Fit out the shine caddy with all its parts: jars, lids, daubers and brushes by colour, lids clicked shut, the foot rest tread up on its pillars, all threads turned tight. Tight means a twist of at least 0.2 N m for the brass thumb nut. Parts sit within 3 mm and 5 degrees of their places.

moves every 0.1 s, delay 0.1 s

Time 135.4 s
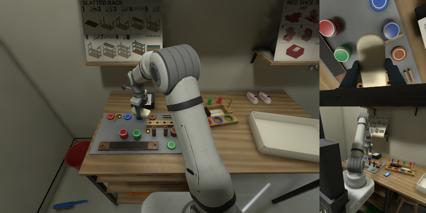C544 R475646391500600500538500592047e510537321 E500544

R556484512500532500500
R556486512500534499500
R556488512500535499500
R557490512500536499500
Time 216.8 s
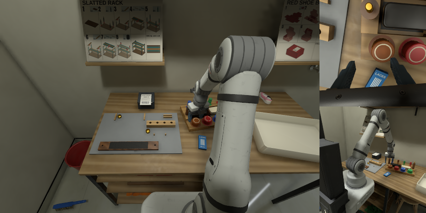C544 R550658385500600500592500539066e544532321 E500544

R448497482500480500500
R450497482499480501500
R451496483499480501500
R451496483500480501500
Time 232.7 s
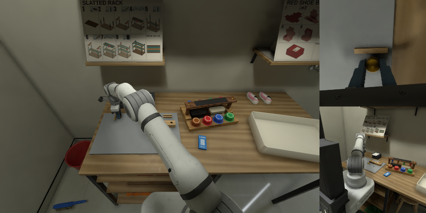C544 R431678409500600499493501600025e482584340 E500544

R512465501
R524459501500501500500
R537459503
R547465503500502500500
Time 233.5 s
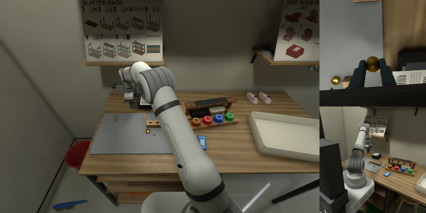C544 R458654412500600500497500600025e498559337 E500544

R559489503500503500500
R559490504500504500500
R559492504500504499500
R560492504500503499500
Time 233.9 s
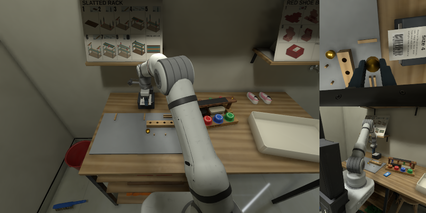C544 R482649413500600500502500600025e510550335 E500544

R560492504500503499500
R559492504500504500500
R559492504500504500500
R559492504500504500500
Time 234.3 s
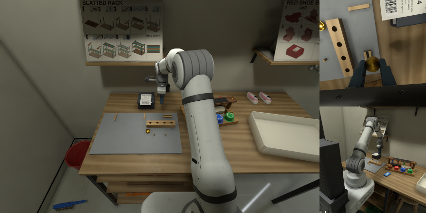C544 R506647415500600500507500600025e522545334 E500544

R559491504500504500500
R559492504500504499500
R559492504500504499500
R559492503500504499500
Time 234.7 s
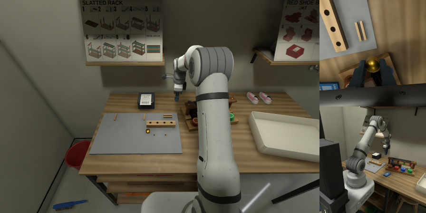C544 R530643417500600500512500599025e534543334 E500544

R560492504500504500500
R560492504500504500500
R559492504500504500500
R559492504500504500500
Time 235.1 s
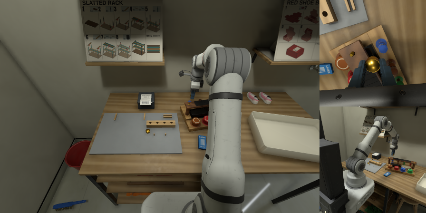C544 R554640418500600500518500598025e545543334 E500544

R559492503500503499500
R559492503500503499500
R559492504500503500500
R559492504500503500500
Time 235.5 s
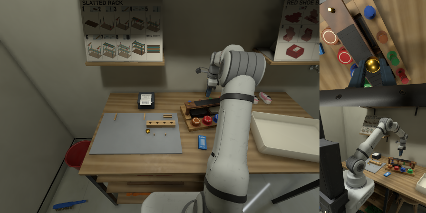C544 R578637420500600500522500598025e556546335 E500544

R559493504500503500500
R559493503500503499500
R558495504500503499500
R555500504500503500500
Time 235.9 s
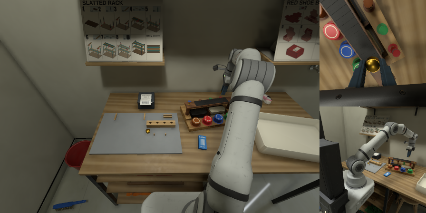C544 R602634422500600499526501596025e567553338 E500544

R544508503
R532515502
R518516501
R508514500
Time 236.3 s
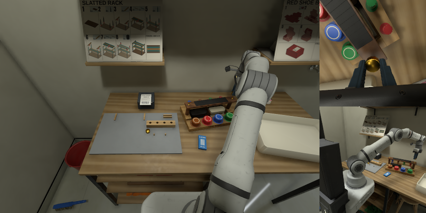C544 R618638423499600499528501596025e577564341 E500544

R501508500
hold
hold
hold
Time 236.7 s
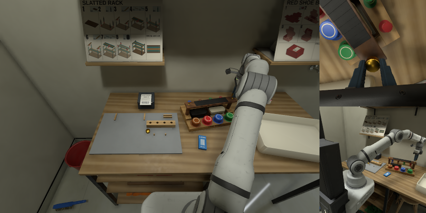C544 R619641423500600499528501596025e579566342 E500544

hold
R500501500
R500504500
R500506499500501500500
R500506499
R500505499
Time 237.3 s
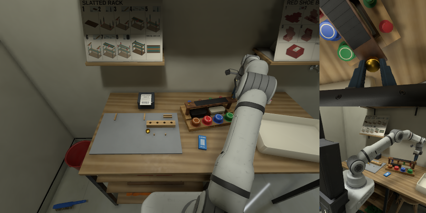C544 R619643423500600499529501596025e579567342 E500544

R500506500
R500506500
R500506500
R500505500
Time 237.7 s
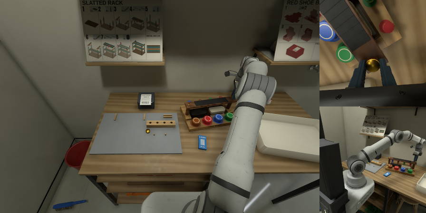C544 R619645423500600499529501596025e579567342 E500544

R500504500
R500499500
hold
hold
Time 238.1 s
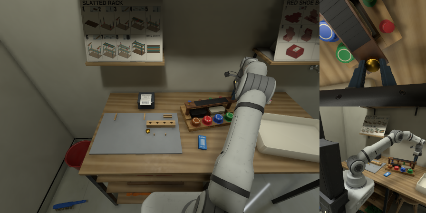C544 R619646423500600499529501596025e579568342 E500544

hold
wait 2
R500499500500521499506
R500500500500543499500
R500500500501555500500
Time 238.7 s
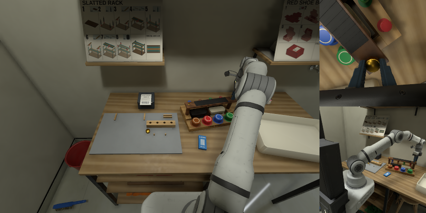C544 R619646423500600499546501589025e579568342 E500544

R500500500501555500500
R500500500500555500500
R500500500500553500500
R500500500500541500500
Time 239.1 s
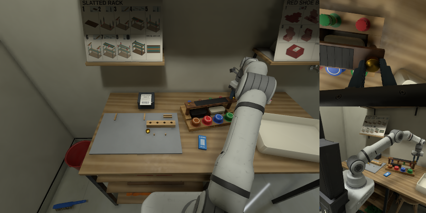C544 R619646423500600500595500532025e579567342 E500544

R500500500500528500500
R500500500500520500500
R500500500500519500500
R501500500500519500500
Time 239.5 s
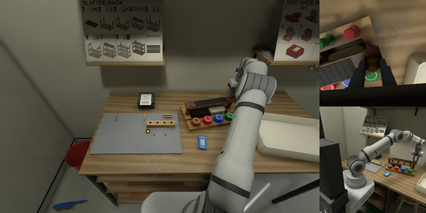C544 R619646423500600500600500493025e579567342 E500544

R501500500500521500500
R501500500500532500500
R501500500500545500500
R501500500500553500500
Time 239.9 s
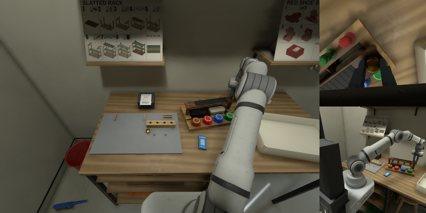C544 R619646423500600500590500456026e579567342 E500544

R501500500500556500500
R501500500500556500500
R501500500500556500500
R501500500500556500500
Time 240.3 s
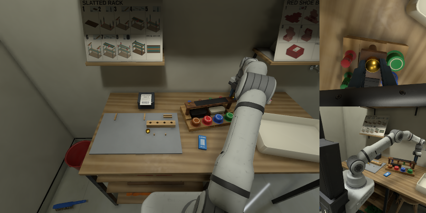C544 R619646423500600500534500406026e579567342 E500544

R501500500500556500500
R501500500500555500500
R501500499500555500500
R501500499500556500500
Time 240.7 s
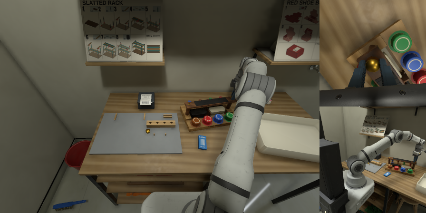C544 R619646423500600500459500409026e579567342 E500544

R501500499500556500500
R501500499500556500500
R501500499500555500500
R501500499500555500500
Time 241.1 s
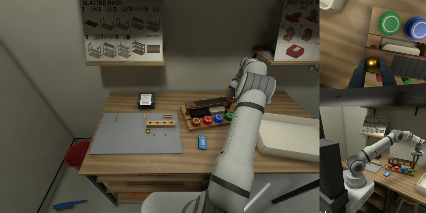C544 R619646423500600500407500464026e579567342 E500544

R501500499500552500511
R500500499500535500500
hold
hold
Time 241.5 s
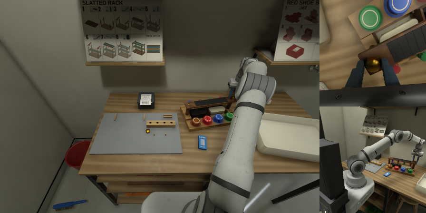C544 R619646423500600500402500522036e579567342 E500544

R500500500500500500500
hold
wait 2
R500499500500477500500
R500499500500454500500
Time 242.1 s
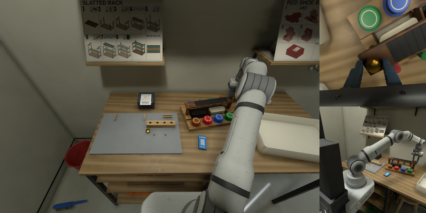C544 R619646423500600500402500521037e579567342 E500544

R500500500500441500500
R500500500500441500500
R500500500500440500500
R500499499500440500500
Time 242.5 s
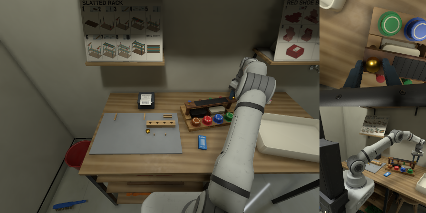C544 R619646423500600500417500444037e579567342 E500544

R500500499500440500500
R500500500500441500500
R500500500500441500500
R500499500499441500500
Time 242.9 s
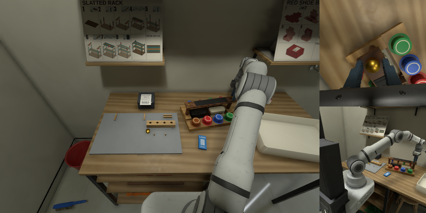C544 R619646423500600500485500401037e579567342 E500544

R500499499500440500500
R500500500500440500500
R500500500500441500500
R500500500500441500500
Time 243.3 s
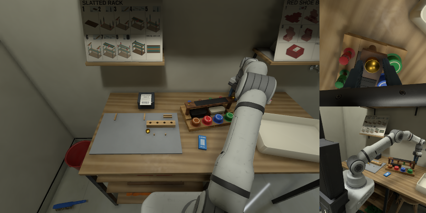C544 R619646423500600500563500422037e579567342 E500544

R500500500500440500500
R500499499500440500500
R500499500500441500500
R500500500500441500500
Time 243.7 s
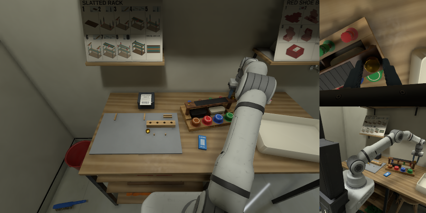C544 R619646423500600500600500494037e579567342 E500544

R500500500500440500500
R500500500500440500500
R500499500500441500500
R500500500500441500500
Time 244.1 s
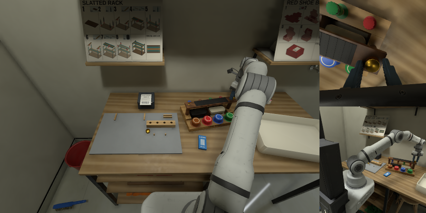C544 R619646423500600500572500569037e579567342 E500544

R500500500500440500500
R500500499500440500500
R500499500501441500500
R500499500501441500500
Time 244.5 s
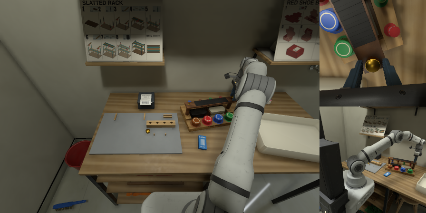C544 R619646423500600499498501600037e579568342 E500544

R500500500500441500500
R500500499500444500500
R500500500500463500500
hold
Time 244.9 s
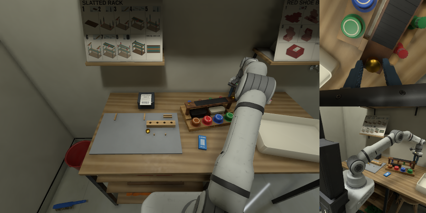C544 R619646423500600499428500569037e579568342 E500544

hold
R499500500500500500485
hold
hold
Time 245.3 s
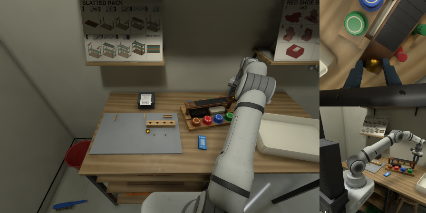C544 R619646423500600499424500565036e579568342 E500544

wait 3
R501500500500500500494
hold
hold
R501500500500523500500
R501500500500546500500
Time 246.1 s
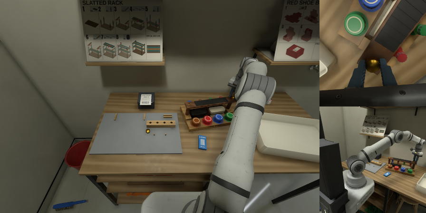C544 R619646423500600499424500565026e579568342 E500544

R501500500500559500500
R501500500500560499500
R501500500500560499500
R501500500500560500500
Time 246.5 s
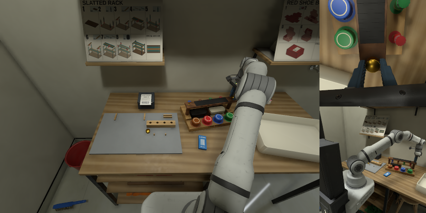C544 R619646423500600499484500599026e579568342 E500544

R500500500500559500500
R500500500500559500500
R500500500500560500500
R500500500500558500500
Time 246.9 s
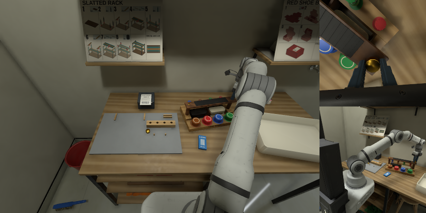C544 R619646423500600500562500578026e579567342 E500544

R500500500500544500500
R500500500500530500500
R500500500500522500500
R500500500500520500500
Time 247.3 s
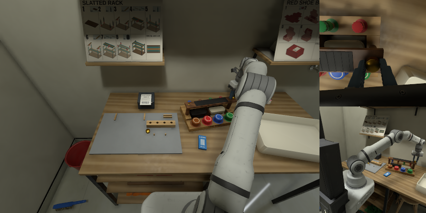C544 R619646423500600500596500526026e579567342 E500544

R500500500500519500500
R501500500500522500500
R501500500500535500500
R501500500500549500500
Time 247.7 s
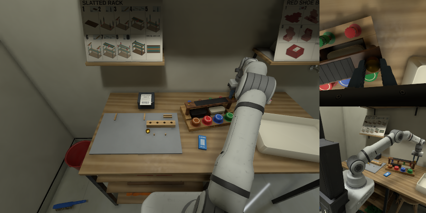C544 R619646423500600500600500498026e579567342 E500544

R501500500500557500500
R501500500500559500500
R501500500500560500500
R501500500500557500500
